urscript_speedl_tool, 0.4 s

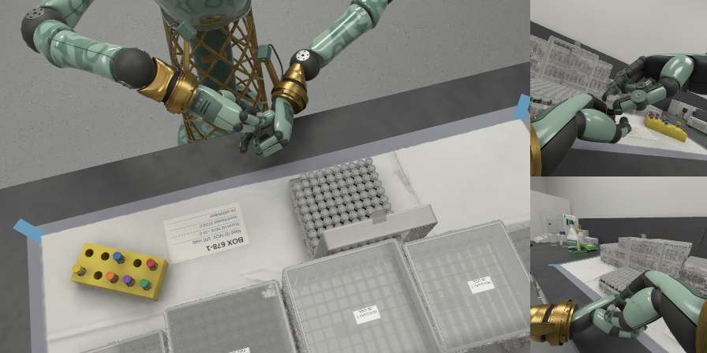R -25 610 406, 61 72 33, 59 -13 -80, 3, tips 13 28 104, 13 48 105, 5 38 53. L -52 660 369, -82 29 -48, -42 26 87, 0, tips 25 -47 94, 18 -38 54, 4 -34 54. Camera 705, -2 90 44, 100 2 0

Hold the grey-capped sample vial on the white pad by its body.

speedl(in_tool([-0.001, 0.003, 0.002, 0.19, 0.00, -0.09]), a=5) # right
rq_move(255) # right
set_thumb([0.000, 0.000, 0.000]) # right
set_index([0.000, 0.000, 0.000]) # right
set_middle([0.000, 0.000, 0.000]) # right
speedl(in_tool([-0.001, -0.001, 0.000, 0.00, 0.00, 0.00]), a=5) # left
rq_move(255) # left
set_thumb([0.000, 0.000, 0.000]) # left
set_index([0.000, 0.000, 0.000]) # left
set_middle([0.000, 0.000, 0.000]) # left
